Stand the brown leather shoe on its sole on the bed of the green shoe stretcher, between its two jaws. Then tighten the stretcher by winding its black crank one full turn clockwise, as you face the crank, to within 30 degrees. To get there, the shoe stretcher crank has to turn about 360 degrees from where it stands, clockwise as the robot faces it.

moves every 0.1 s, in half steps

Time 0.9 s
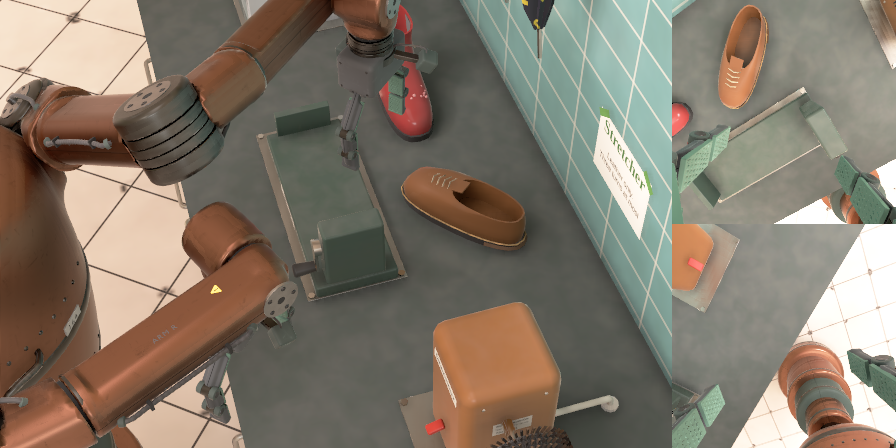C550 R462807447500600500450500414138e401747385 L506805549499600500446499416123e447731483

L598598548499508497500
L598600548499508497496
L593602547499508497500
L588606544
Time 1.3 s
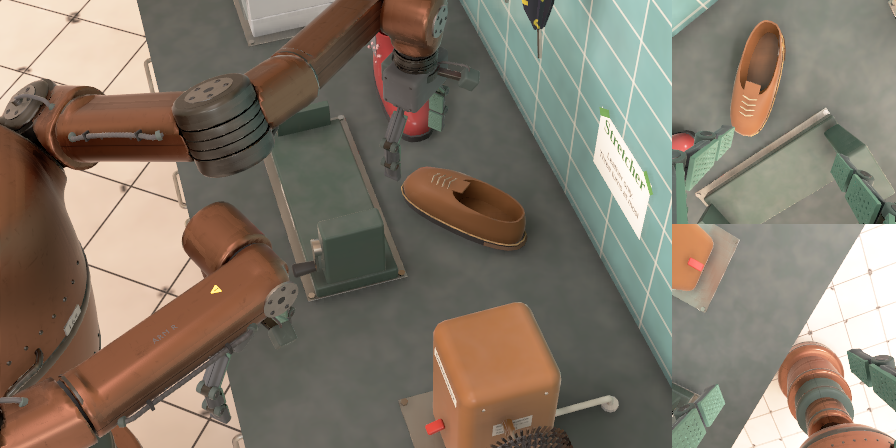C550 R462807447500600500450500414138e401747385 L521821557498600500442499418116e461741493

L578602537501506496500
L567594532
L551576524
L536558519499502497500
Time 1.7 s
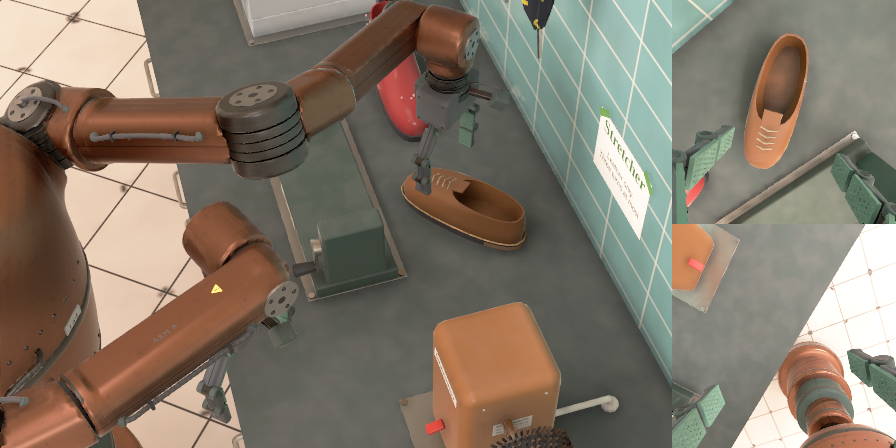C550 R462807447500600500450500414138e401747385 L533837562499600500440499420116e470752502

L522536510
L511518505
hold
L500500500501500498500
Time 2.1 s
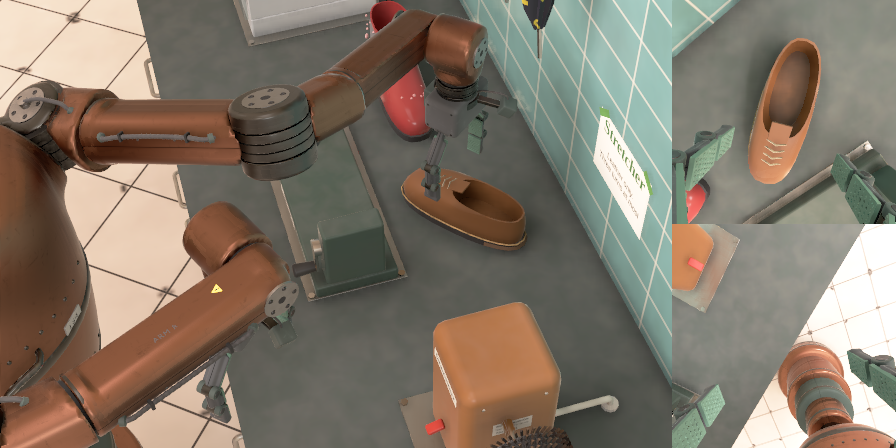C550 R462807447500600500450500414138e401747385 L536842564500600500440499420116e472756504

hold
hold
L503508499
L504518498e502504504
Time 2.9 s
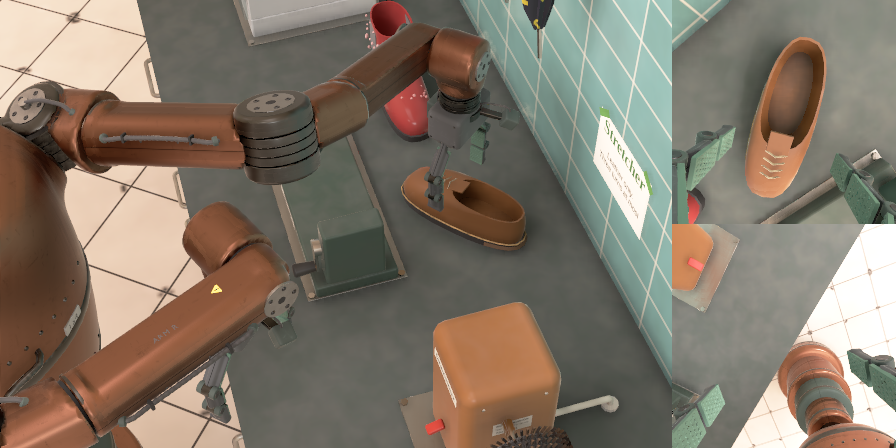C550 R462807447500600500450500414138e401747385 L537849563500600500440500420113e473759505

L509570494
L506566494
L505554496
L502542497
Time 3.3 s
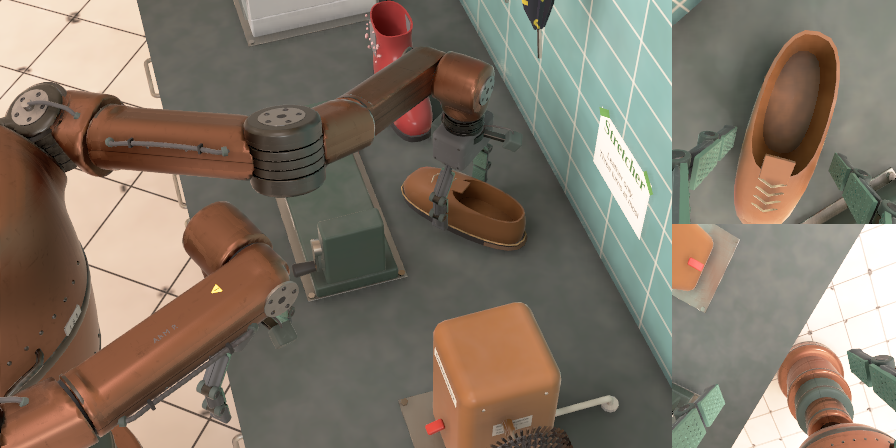C550 R462807447500600500450500414138e401747385 L539860562499600500440500420112e475766506

hold
L501510498
hold
L500500500500500500460
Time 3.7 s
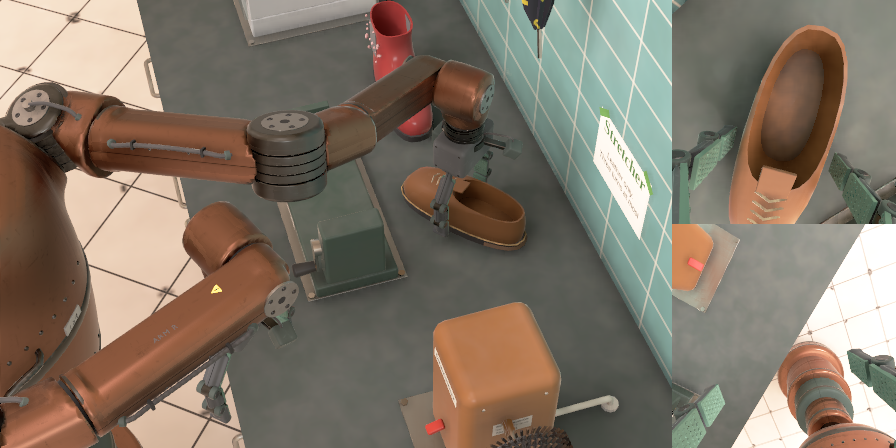C550 R462807447500600500450500414138e401747385 L539863562500600500440500420112e475768506

L498500499500500500460
L498500499500500500460
L498500499500500500460
L500498500500500500460
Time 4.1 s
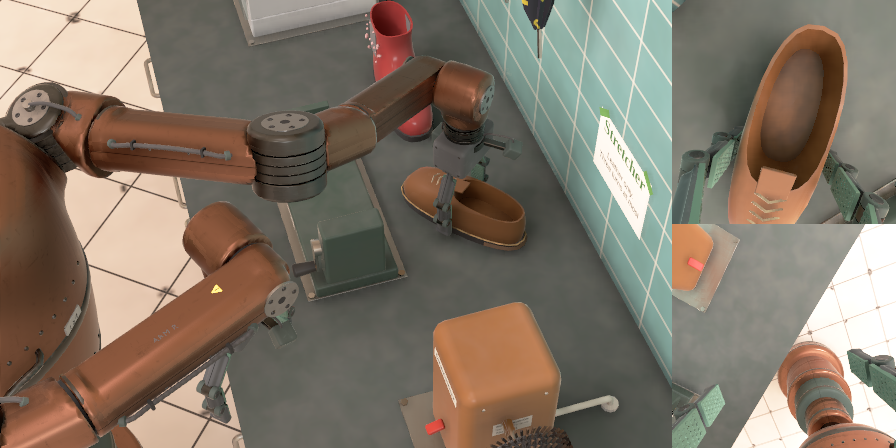C550 R462807447500600500450500414138e401747385 L539863562500600500441500420089e475768506

L498498499500500500460
L498500499500500500460
L498500499500500500490
L498500499500500500490
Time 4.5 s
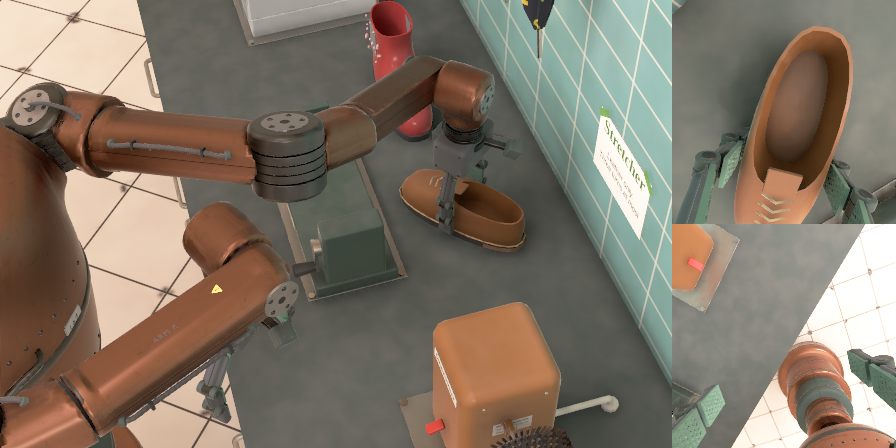C550 R462807447500600500450500414138e401747385 L539863562500600500441500420079e475768506

L498500499500500500490
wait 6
R497500512499496497497 L498488499
R497502527501492496490 L498476499
R496504550498484492500 L499452502500502500500
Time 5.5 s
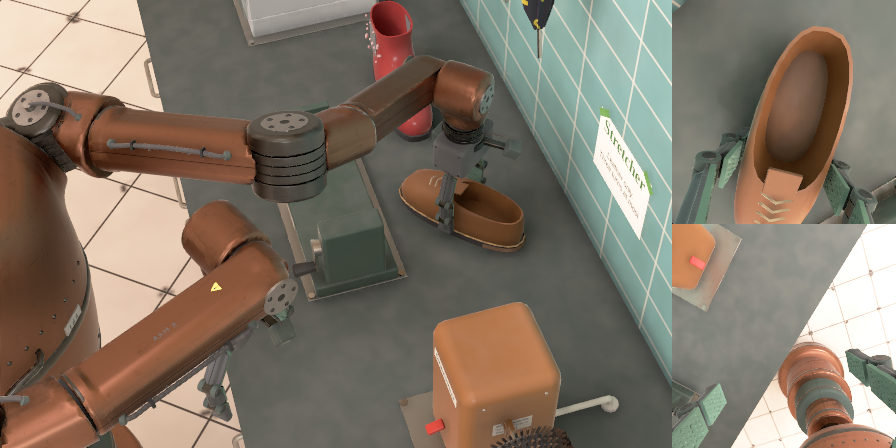C550 R462807448501600500451501413133e401747386 L539862562500600500440500420079e475768505

R495506569498478489484 L495432504
R495508595497468483500 L481412514500508500500
R495512614498462482481 L462404525500514500500e481426497
R493514627497458479500 L435414541500522500500
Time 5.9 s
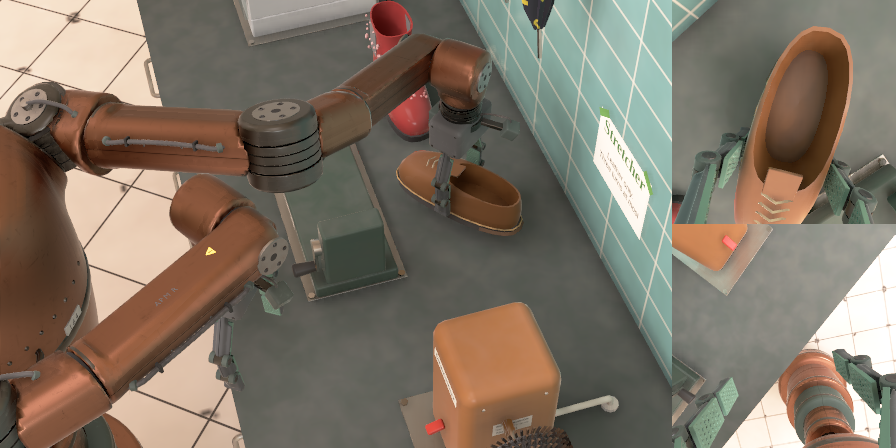C550 R461809461508600499465502406110e404746392 L537850563500600500438500422079e473760504

R491514633498456477484 L413430555500530500500
R492514636498456477500 L396452561500536500500
R492514629498458477500 L393464557500538500500
R493512594498470484500 L419478540499528502500e480438513
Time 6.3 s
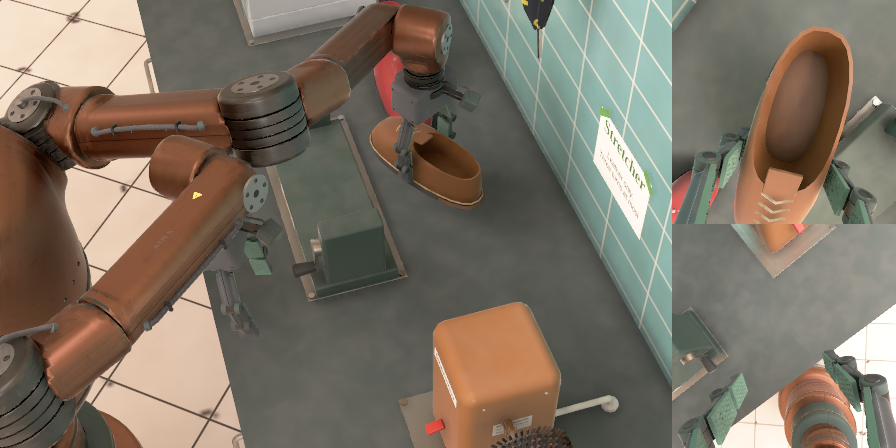C550 R460811483520598501489503401094e409745404 L522841572501600500425501434079e469748504

R495506552 L452488521501516503500e484440525
R498502521501492496487 L478494507e485440533
R497512537502486494500 L463496505502512501500e476430532
R497526574500476488485 L427492509500524500500e459400545
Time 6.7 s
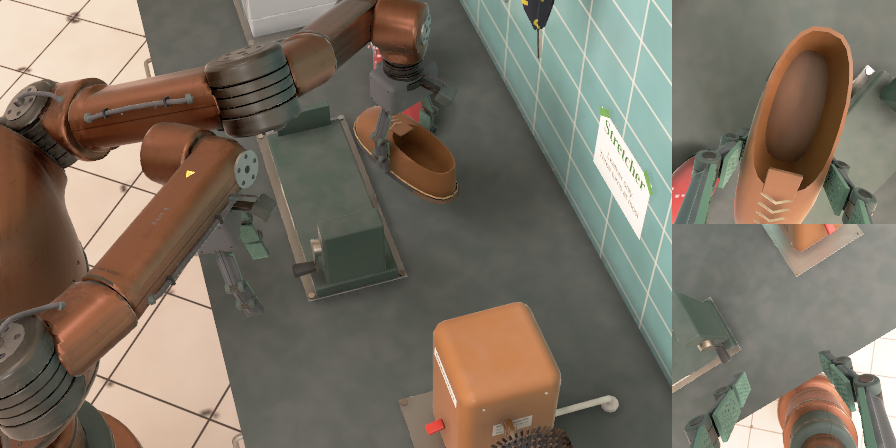C550 R460812490524597503498503400083e410745408 L515840575500600500420500440079e467739508

R492548607499468483500 L390496507498536499500e444388542
R492566622498466482500 L370500498498540499500e438394533
R491586612498470482500 L368508485500540500500e440414515
R496600593500474486500 L373512474502538501500e444430509
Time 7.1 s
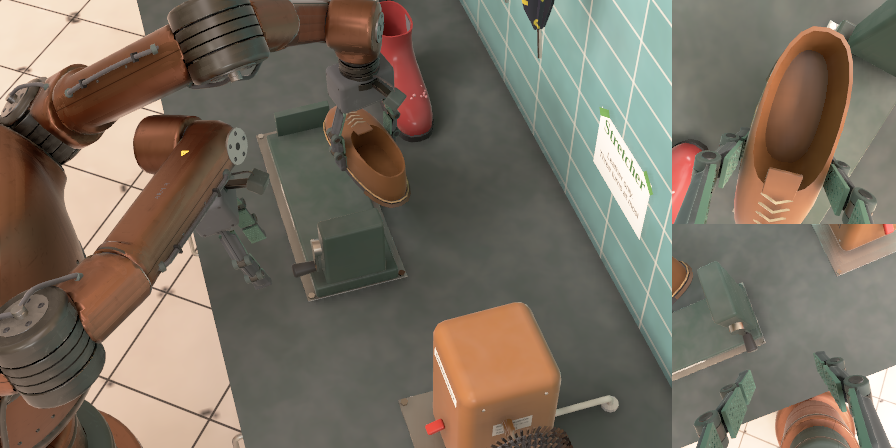C550 R459822508532595506515501401075e415749420 L497840576501600500409501458079e457721514

R496602572499482490500 L393522473501532503500e459450511
R496596557500486493500 L416534478501526503500
R497578541 L447540489
R499560528501494496500 L473540494
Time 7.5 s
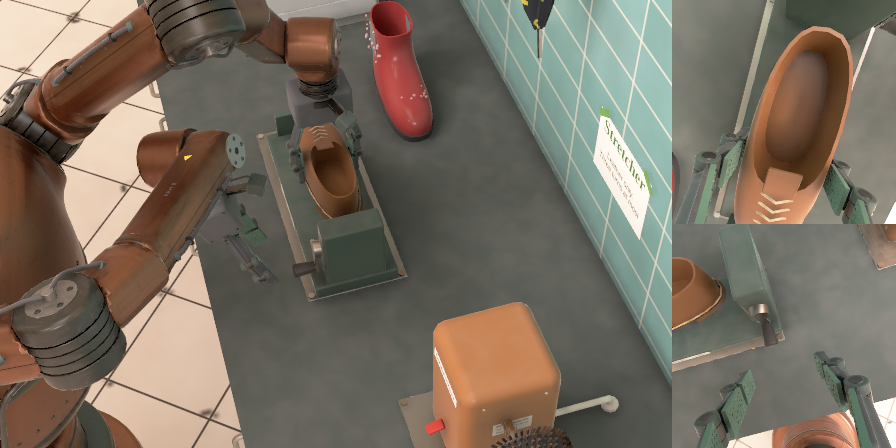C550 R458837518535593509524500403075e418756430 L482845572500600500404500473079e452715517

R500536514 L488528497500504500500
L495514497500502500500
hold
R497500501
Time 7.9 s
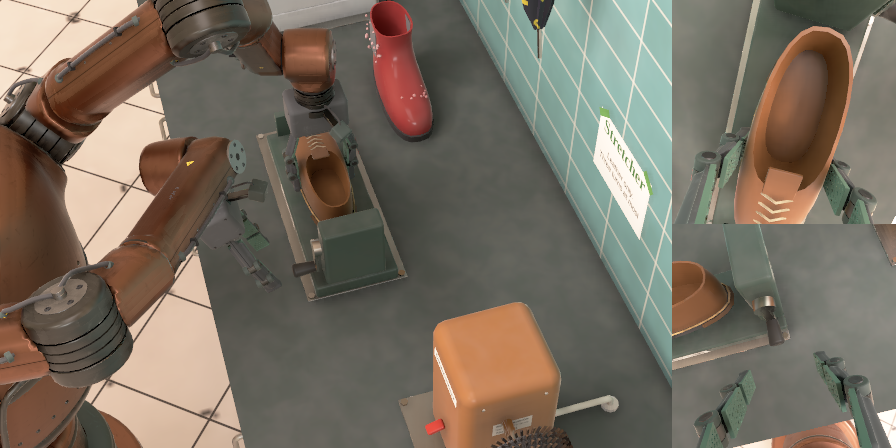C550 R458842520536593509526500403075e418758432 L481849572500600500403500475079e453715519

hold
hold
L500504500
L501512503
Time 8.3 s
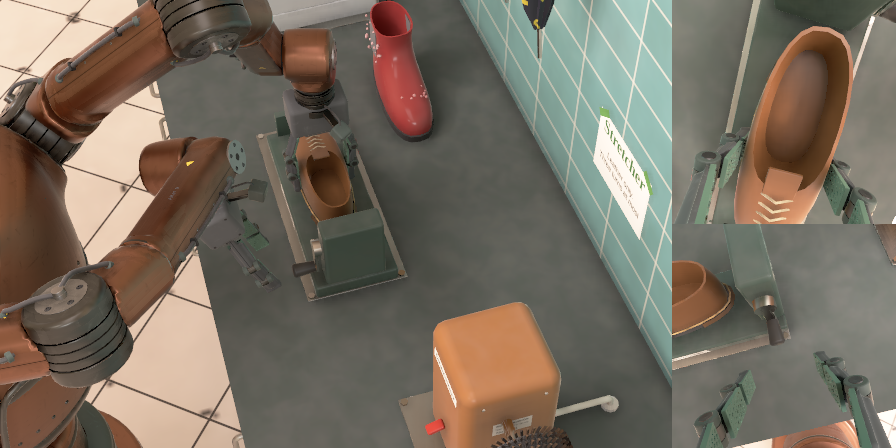C550 R458842520536593509526500403075e418758432 L481849572500600500403500474079e453715519

L502522504
L506528506
L506528506
L504526505500498500528
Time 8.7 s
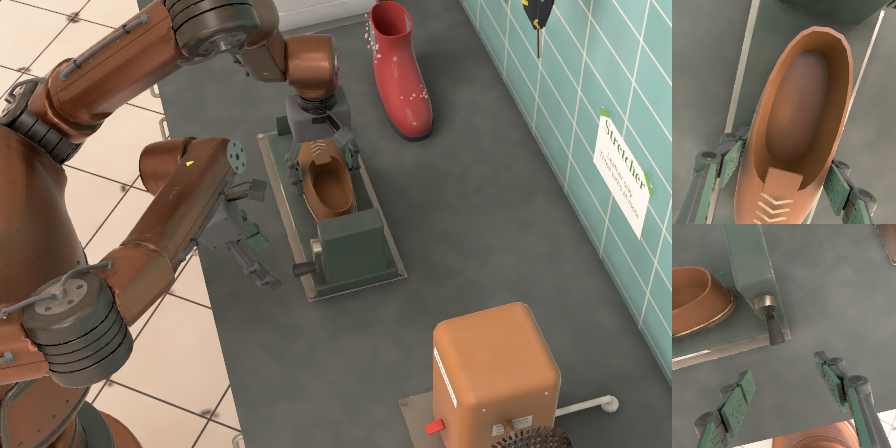C550 R458842520536593509526500403075e418758432 L482853573500600500403500475079e456718522

L502518501
L500508500
hold
hold
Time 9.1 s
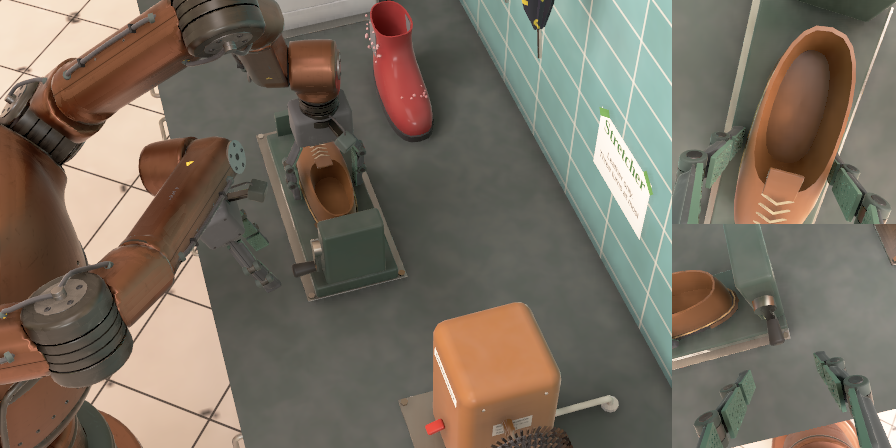C550 R458842520536593509526500403075e418758432 L482856573500600500404500474099e457719523

hold
hold
hold
R508506503500500500495 L500486500
R517512507500500500485 L500470500
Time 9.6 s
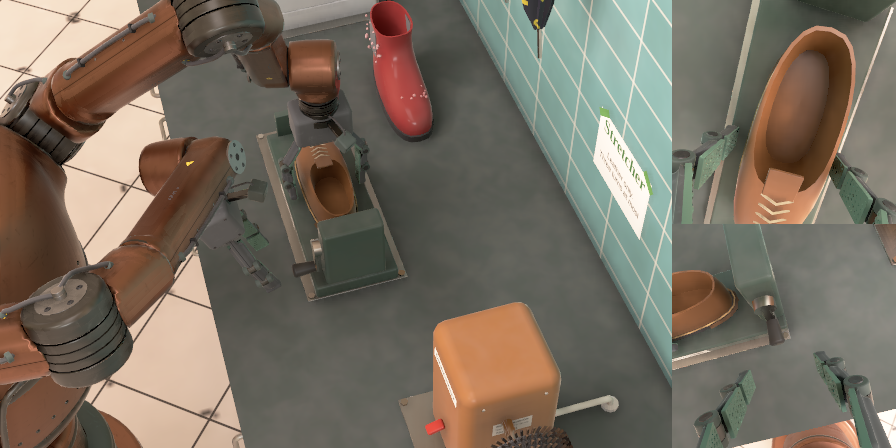C550 R458842520536593509526500403075e418758432 L482855573500600500404500474107e457719523

R534524510 L500446500
R545532515500500500480 L500424500500500500512
R549538516 L506398502
R548540515500500500489 L512382503500500500525
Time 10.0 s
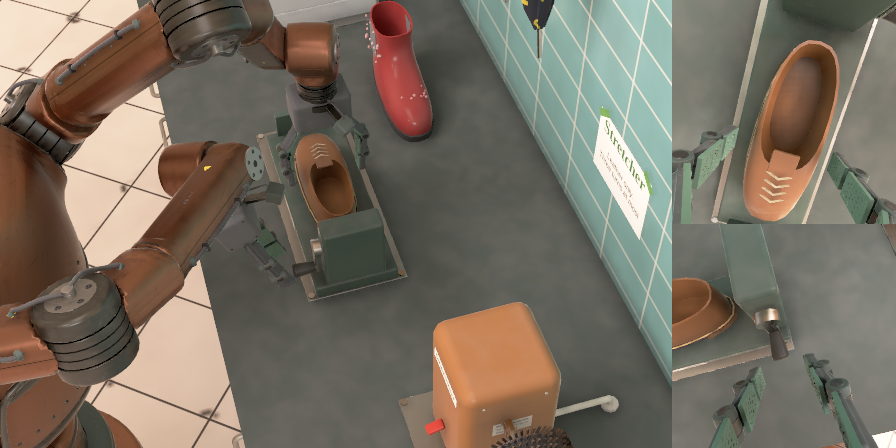C550 R465847523536593509525500403051e419763435 L483845573500600500404500474111e452715517

R538542511 L518382505e458474455
R531542508501498498493 L521394504500500500520e466480468
R523538505 L520418506e477486480
R516532505 L516440505e487494487
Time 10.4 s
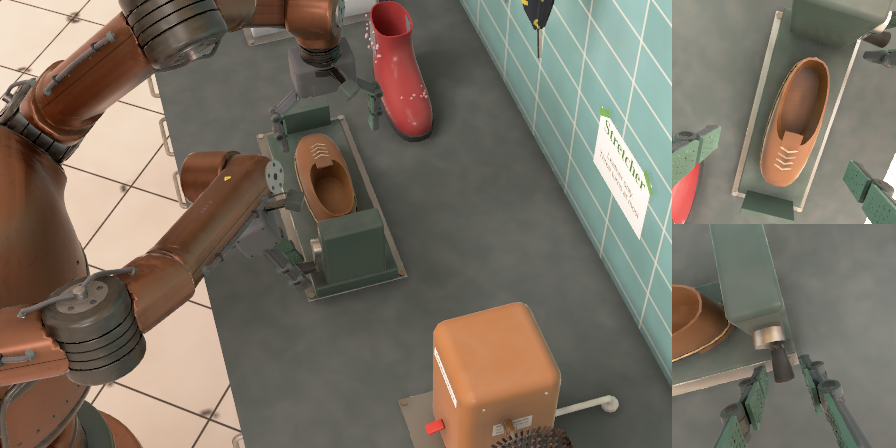C550 R470853524536593509526500403041e420769439 L486827574501600500404501474138e446711510

R511522502 L509466504e493498493
L504482501e497500498
hold
R497500501500500500491
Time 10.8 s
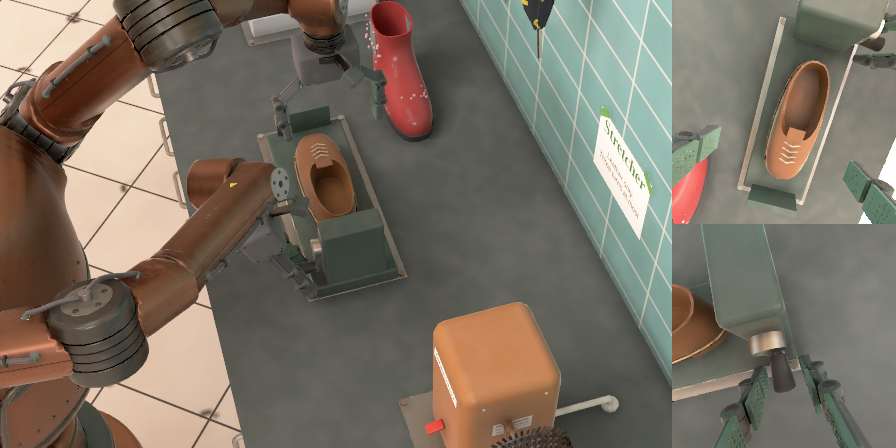C550 R472856525536593510526500404041e420771439 L487823574500600500404500474138e445711510

hold
hold
hold
R500498500500500500488
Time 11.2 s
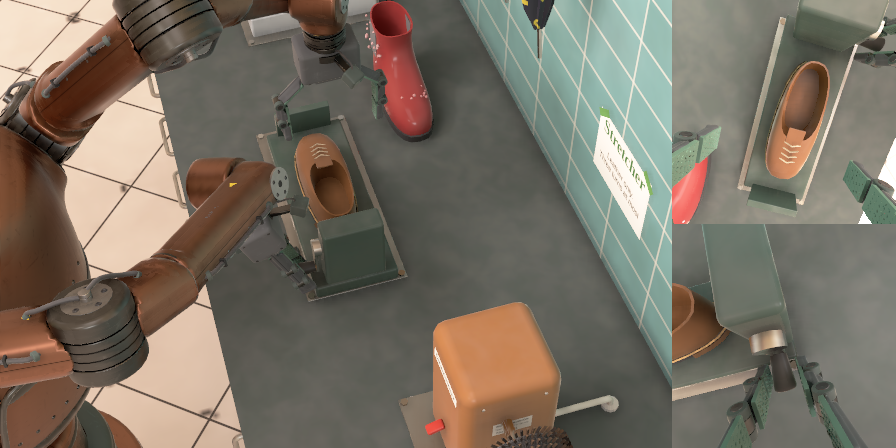C550 R472856525536593510526500403032e420771439 L487823574500600500404500474138e445711510

hold
hold
hold
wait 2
R497498508
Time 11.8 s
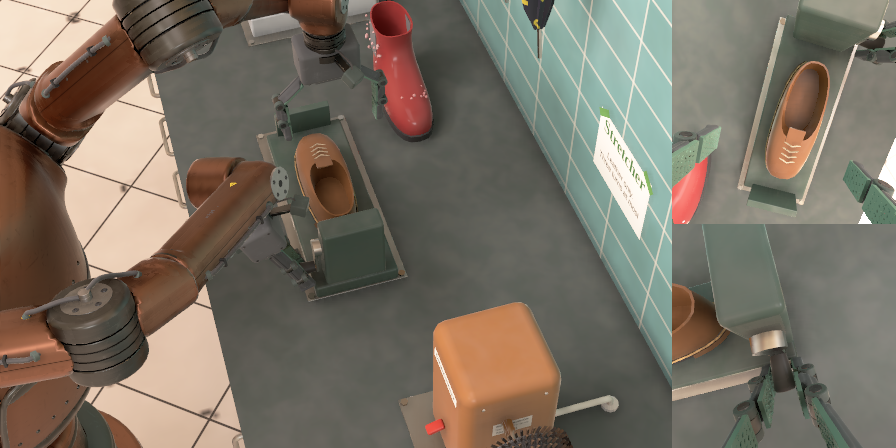C550 R472856525536593510526500403022e420771440 L487823574500600500404500474138e445711510

R495496516
R492492531
R489484543
R485472548
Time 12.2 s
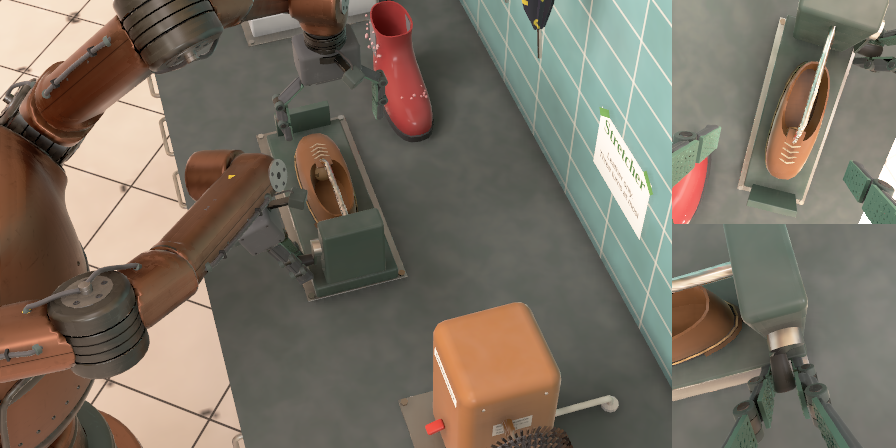C550 R471855529536593510526500403022e420771442 L487823574500600500404500474138e445711509

R485460548500500500497
R486446539
R490434529
R493426514
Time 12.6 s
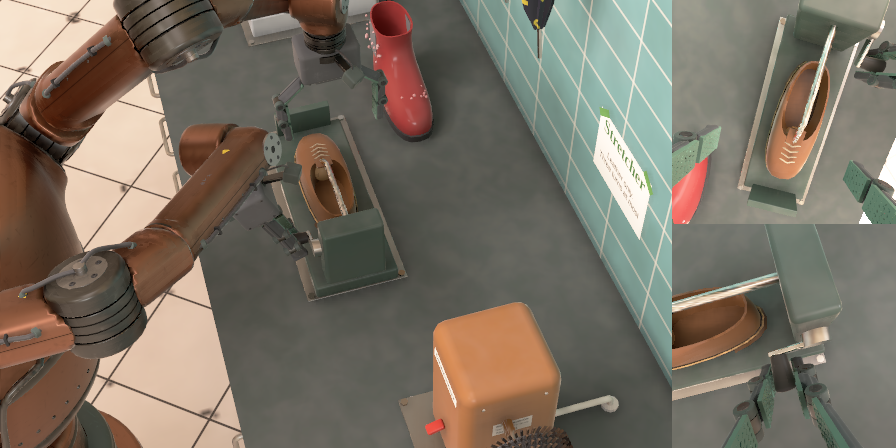C550 R469847535536593510526500403022e419768447 L487823574500600500404500474138e445711510

R497420501
R501420484
R505424470500500500507
R509436458
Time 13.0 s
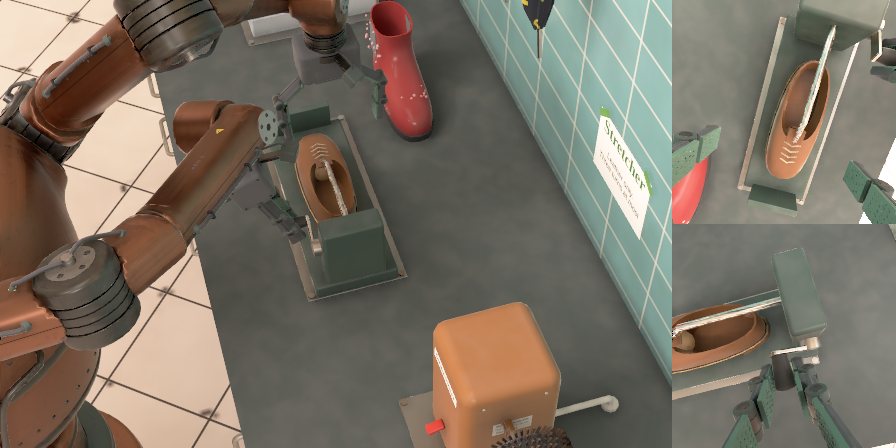C550 R470836533536593510526500404022e418761446 L487823574500600500404500474138e445711510

R511450450
R512466441
R515482433
R516502432
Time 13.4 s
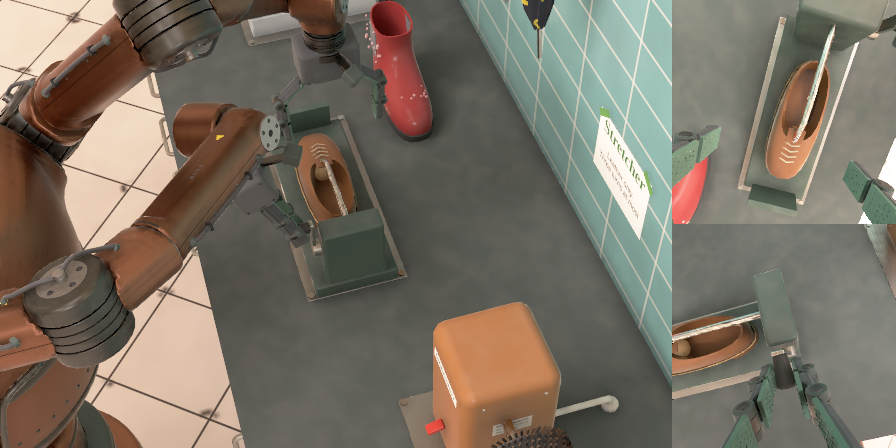C550 R472830525536593511526501404023e418758438 L487823574500600500404500474138e445711510

R515522433
R515538441
R513550451498500499500
R510562463
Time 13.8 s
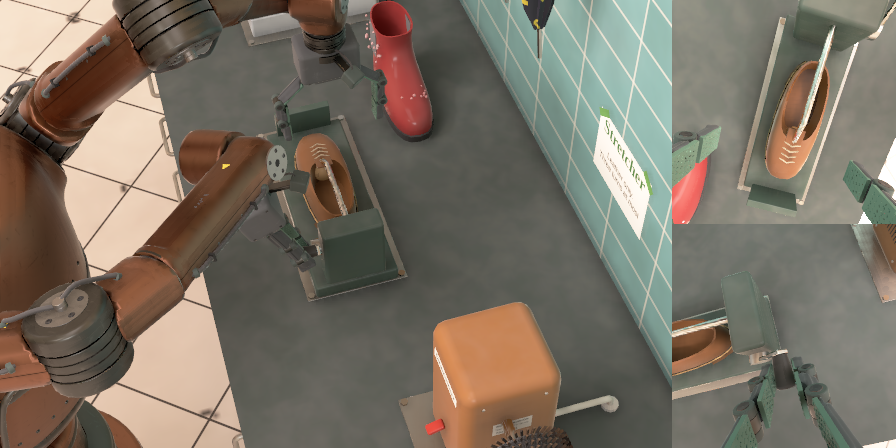C550 R474835516536593511526502404022e419760429 L487823574500600500404500474138e445711510

R507574476
R501580491
R497580508
R493578524
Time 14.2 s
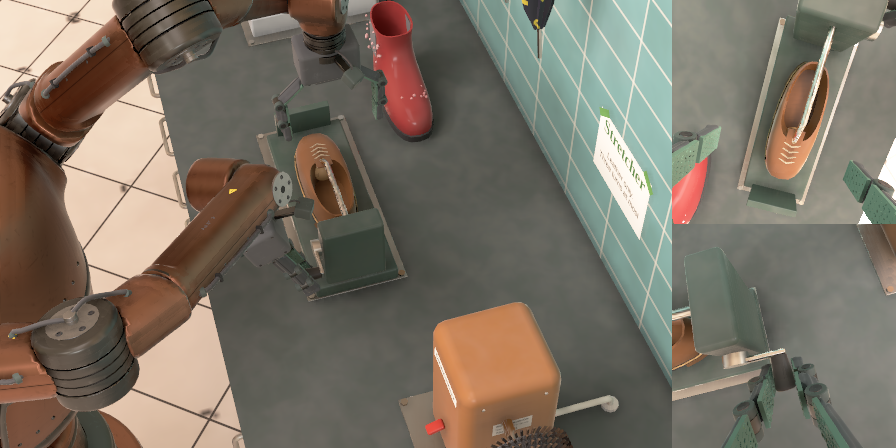C550 R475847514536593510526500403022e420765428 L487823574500600500404500474138e445711509

R489570538
R485554548
R485536552
R486520551
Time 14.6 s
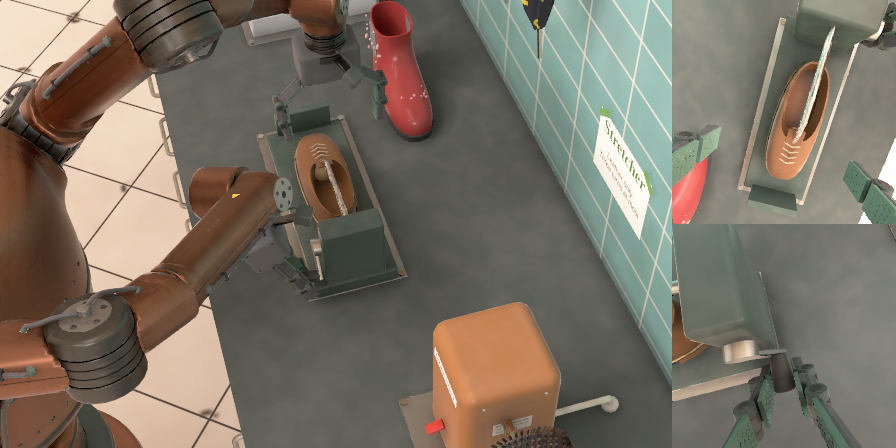C550 R473855520536593510526500403022e420771434 L487823574500600500404500474138e445711509

R487508542
R491502528
hold
R495496508
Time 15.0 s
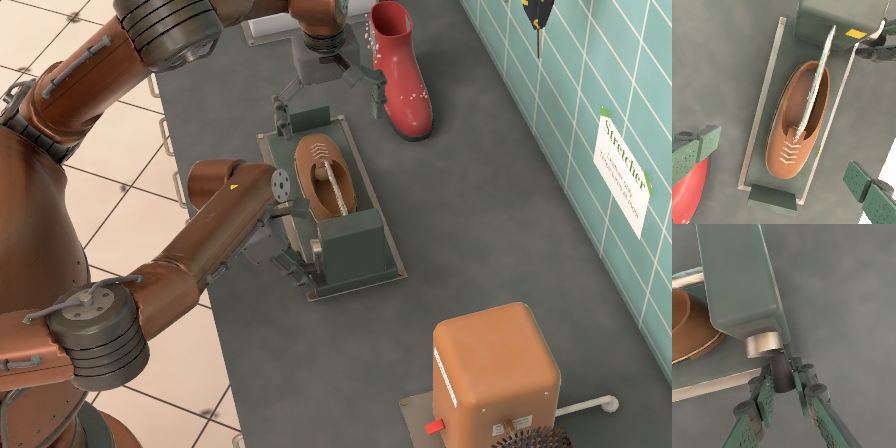C550 R472856524536593510526500403022e420772439 L487823574500600500404500474138e445711510

L498500499
hold
hold
hold
R497498505500500500518
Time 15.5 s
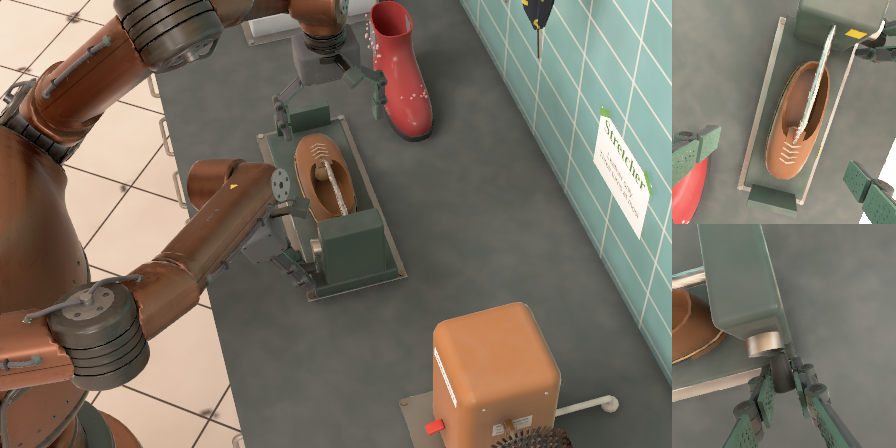C550 R472856524536593510526500403022e420772439 L487823574500600500404500474138e445711510

hold
hold
hold
hold
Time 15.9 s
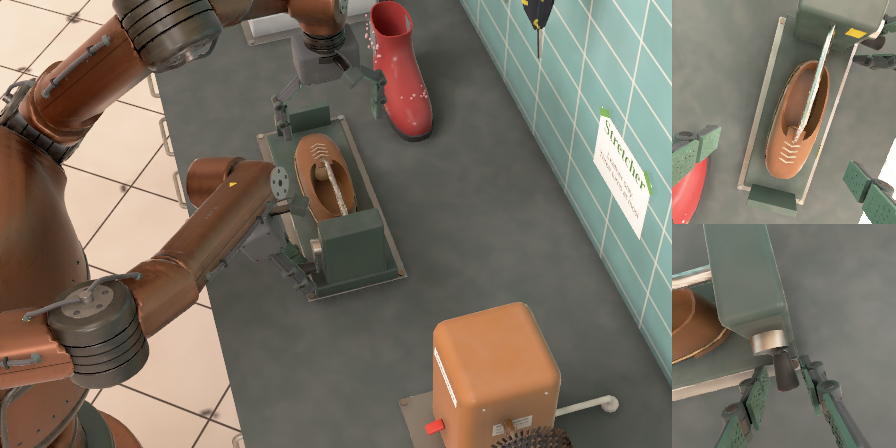C550 R472856525536593510526500403040e420772439 L487823574500600500404500474138e445711510

hold
R495494497500500500504
R491486496
R482470495500500500512
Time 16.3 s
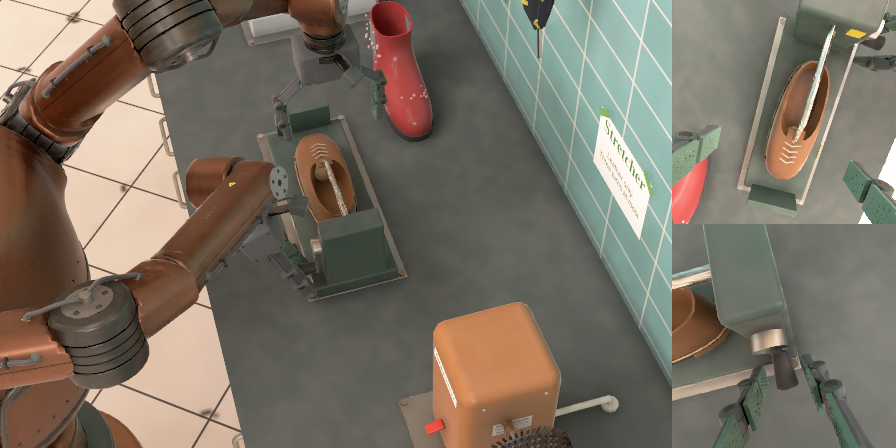C550 R471856525536593510526500403044e420771439 L487823574500600500404500474138e445711510

R471454493
R459438490500500500520
R449424486
R448420485500500500519
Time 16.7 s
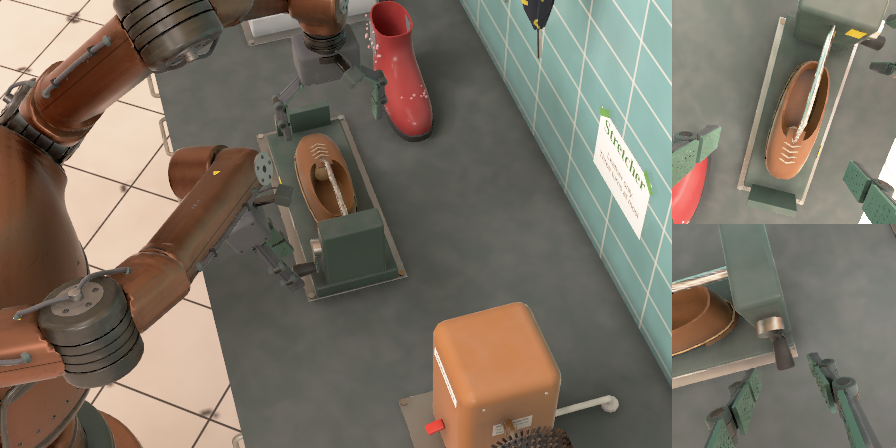C550 R466847523536593510526500403064e420765435 L487823574500600500404500474138e445711510

R449420486
R457434489500500500508
R467448492
R477468495
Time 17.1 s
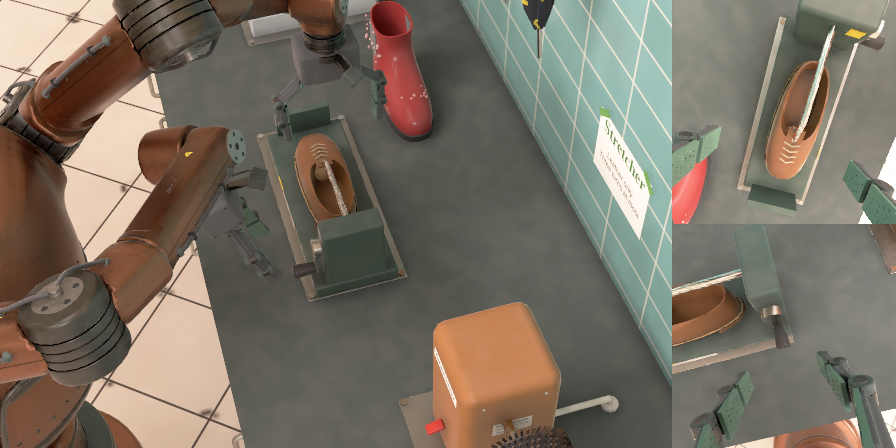C550 R459836521537592510526500403081e418756431 L487823574500600500404500474138e445711510

hold
hold
R498498499
hold
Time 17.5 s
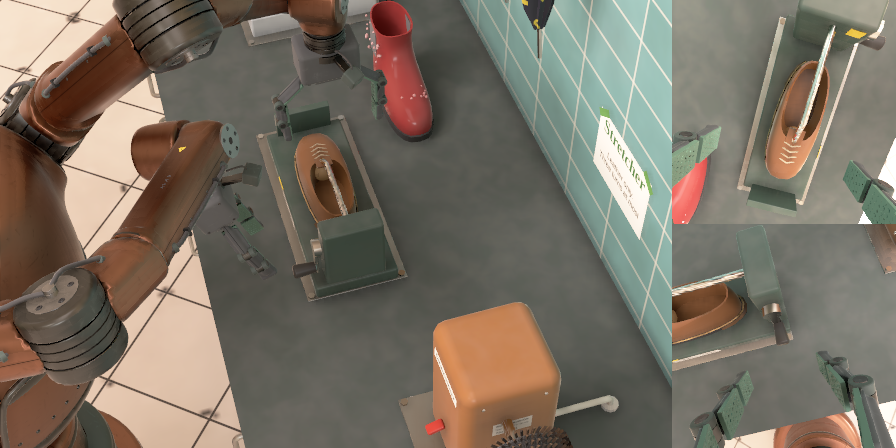C550 R457834521537593510526500403081e417755431 L487823574500600500404500474138e445711510

hold
hold
hold
hold
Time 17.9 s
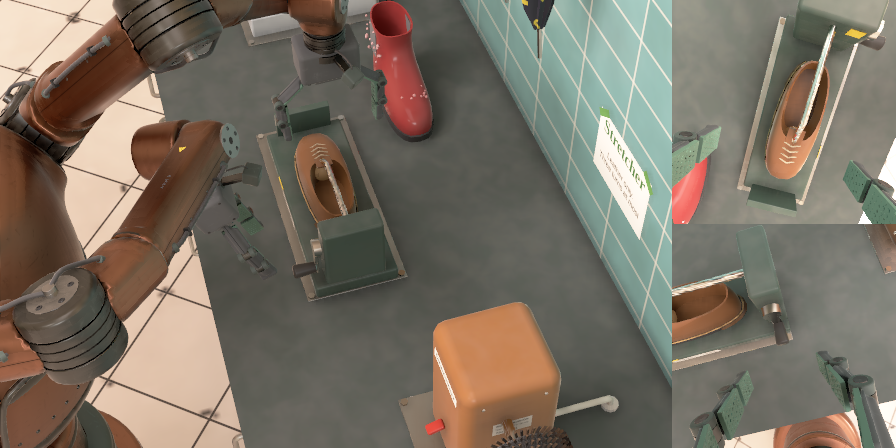C550 R457834521536593510526500403081e417755431 L487823574500600500404500474138e445711510

hold
